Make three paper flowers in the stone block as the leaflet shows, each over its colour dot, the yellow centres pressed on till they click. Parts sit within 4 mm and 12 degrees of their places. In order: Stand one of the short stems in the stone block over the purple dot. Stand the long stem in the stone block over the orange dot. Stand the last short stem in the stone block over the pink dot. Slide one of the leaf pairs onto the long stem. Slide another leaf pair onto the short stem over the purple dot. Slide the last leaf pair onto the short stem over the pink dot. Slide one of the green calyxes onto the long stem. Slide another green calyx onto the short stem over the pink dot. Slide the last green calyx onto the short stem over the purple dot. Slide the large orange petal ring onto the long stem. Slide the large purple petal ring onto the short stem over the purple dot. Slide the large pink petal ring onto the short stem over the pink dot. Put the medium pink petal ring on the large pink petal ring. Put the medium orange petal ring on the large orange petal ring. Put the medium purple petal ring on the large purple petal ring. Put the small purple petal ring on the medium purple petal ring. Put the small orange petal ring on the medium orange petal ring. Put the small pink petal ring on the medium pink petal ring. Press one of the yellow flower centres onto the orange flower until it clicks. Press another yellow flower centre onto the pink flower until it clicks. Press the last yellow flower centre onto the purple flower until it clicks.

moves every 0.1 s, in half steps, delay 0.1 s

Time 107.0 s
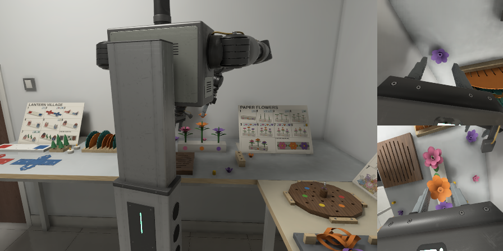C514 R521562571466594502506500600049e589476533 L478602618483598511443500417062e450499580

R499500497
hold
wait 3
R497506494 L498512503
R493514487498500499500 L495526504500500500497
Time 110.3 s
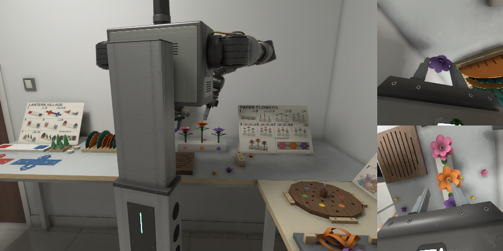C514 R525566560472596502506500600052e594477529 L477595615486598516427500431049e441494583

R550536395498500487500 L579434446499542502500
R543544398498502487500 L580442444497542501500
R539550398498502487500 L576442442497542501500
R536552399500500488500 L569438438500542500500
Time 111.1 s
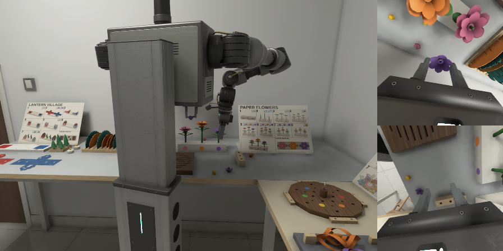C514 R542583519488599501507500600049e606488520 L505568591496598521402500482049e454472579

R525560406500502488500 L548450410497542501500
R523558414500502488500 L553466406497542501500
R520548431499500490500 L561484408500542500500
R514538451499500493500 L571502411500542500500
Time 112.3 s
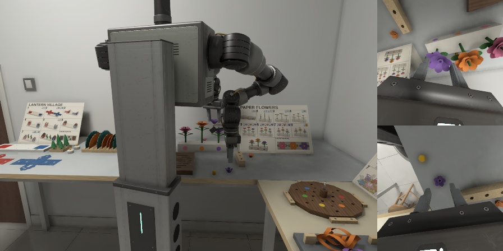C514 R549601493500600500508500600046e602510517 L538570561511598518415500553049e480472564

L503504504500502500500e497520505
Le499508502
L500500500
hold
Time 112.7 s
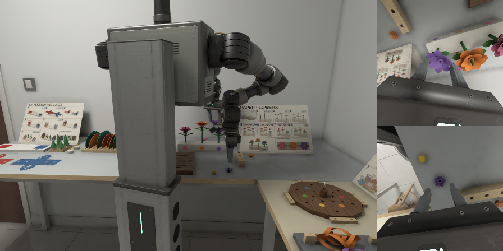C514 R549601493500600500508500600046e603510517 L539571562511598518416500555049e479475564

hold
hold
hold
R500514500 L512502511
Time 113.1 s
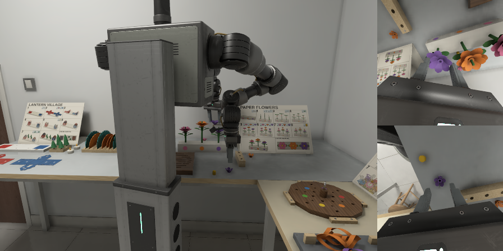C514 R549601493500600500508500600046e602510517 L539571562511598518416500555049e479475564

R500528500500500500497 L524504523
R500542500e515542465 L530508528
R500548500e517552452 L530512528
R500544500502500501500e517546452 L521516521
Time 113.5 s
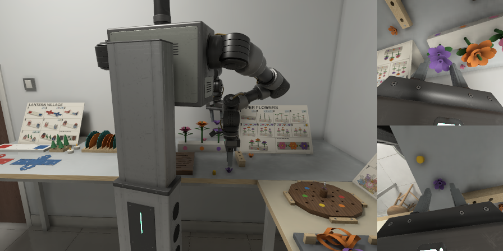C514 R549607494500600499508501600046e604514514 L543572566511598518416500555049e482476562

R500530500e514532462 L510520510
R498516499e508520477 L503520504
R497508501500500500497e501512489 L500522500
L500528500e502532501
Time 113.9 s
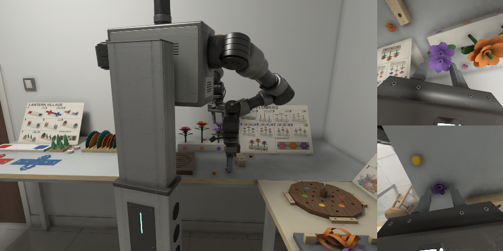C514 R549613493500600500508500600040e607522507 L546576568511598518416499555049e484479560

R500502500500500500497 L500534500e495540502
L500530500e496542503
R500500500500500500497 L498520499e497526501
Le499518502
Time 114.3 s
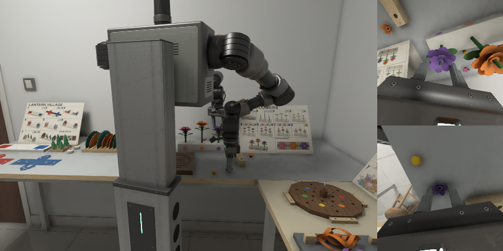C514 R549613493500600500508500600034e607522506 L546582568511598518416500555049e484486560

R500500500500500500497
R500500500
L499500502
hold
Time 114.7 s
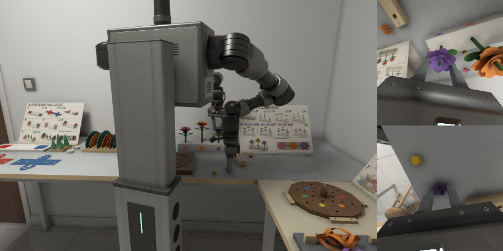C514 R549613493500600500508500600034e607522506 L546582568511598518416500555049e483488561

hold
L500500500500500500513
hold
hold
hold
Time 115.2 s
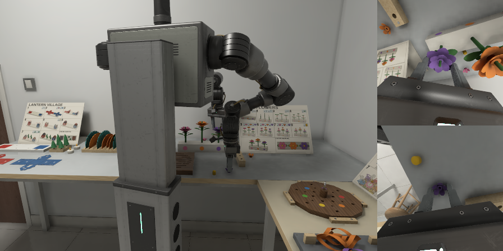C514 R549613494500600500508500600033e607522506 L546582568511598518416500555062e483488561

R500496500 L500496500
R500482500 L500482500
R498464503500502500500 L496466503501502498500
R494444522501504498500 L486454517503506499500
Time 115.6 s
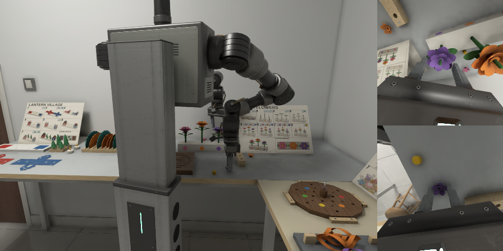C514 R549611494500600500508500600033e607522507 L546580568511598518416500555062e483488561

R491428545501508498500 L470452538504508497500
R484422569500512500500 L450462561505512496500
R483424584498512499500 L433474579506514494500
R481432590498512499500e478412547 L425488584506516494500
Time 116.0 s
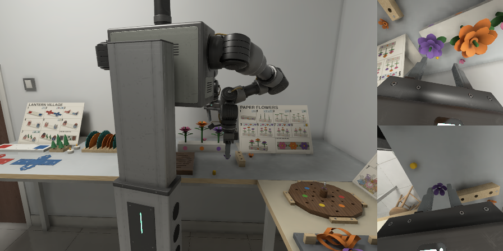C514 R547598503500600501514499599033e603510517 L539572576515597520420500560062e476481567

R481436595500512500500e480412539 L421494584505516496500
R482442598500512500500e482420531 L417504575505516496500
R481446599500514500500e472416533 L412512567506514494500
R483452603500514500500e470420529 L406524557506514494500
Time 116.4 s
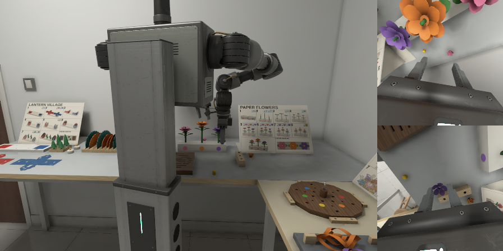C514 R544585522500600500522500597033e599493525 L523572592520596522427500569062e457478578

R485456609500512500500 L401530550506514494500e395508533
R488460610500512500500 L407534539505510496500
R495464607500512500500 L422530529501506498500
R503470605500512500500 L441526520
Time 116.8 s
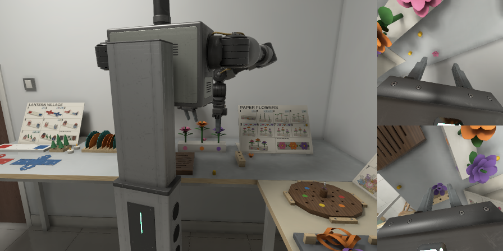C514 R541577543501600500531500595033e593480530 L505577601525594523433500574062e437479585

R505476597502510501500 L460518514
R505480581502506501500 L475510509
R506484563 L485506506
R504490541
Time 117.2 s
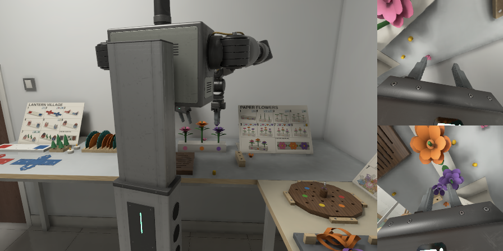C514 R542572562500600499536501593033e589477533 L497581604525594522434500575062e428481586

R502494524
R502498513
R502500508
R500500504 L498500499
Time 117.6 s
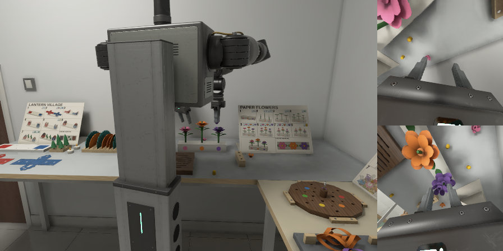C514 R542571567500600500536500593033e587476534 L497581604525594522433500575062e427482586

hold
hold
hold
hold
R512504502
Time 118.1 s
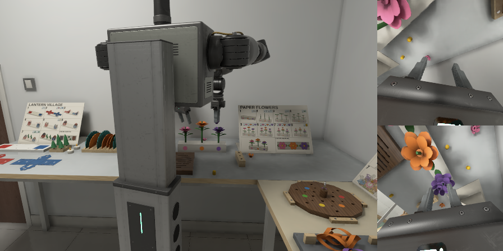C514 R542571567500600500536500593033e586476534 L496581604525594522433500575062e427482587

R520510505
R520516505
R511520504
R503520502e499508502
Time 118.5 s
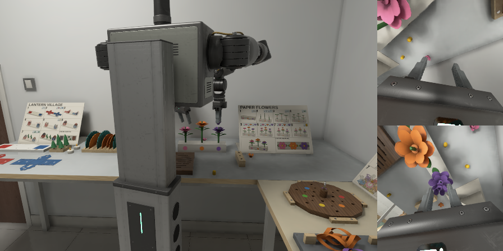C514 R545573568500600500536500593033e588477533 L496581604525594522433500575062e427482587

R500520500e496508503
R500522500e496512503
R500524500e498514503
R500520500e498512503
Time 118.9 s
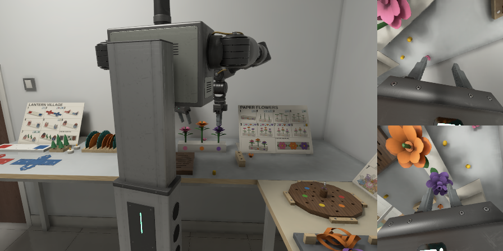C514 R546577568500600500536500593033e587479534 L496581604525594522433500575062e427482586

R500516500
hold
hold
hold
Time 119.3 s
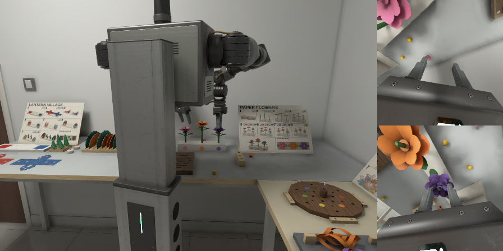C514 R546580568500600500536500593033e587481534 L496581604525594522433500575062e427481586

R498500499500500500513
hold
R501500498
hold
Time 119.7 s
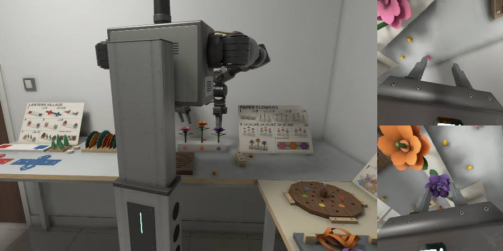C514 R546580568500600500536500593046e586482534 L496581604525594522433500575062e427481586

R501496498
R504486497
R512478491
R536482477
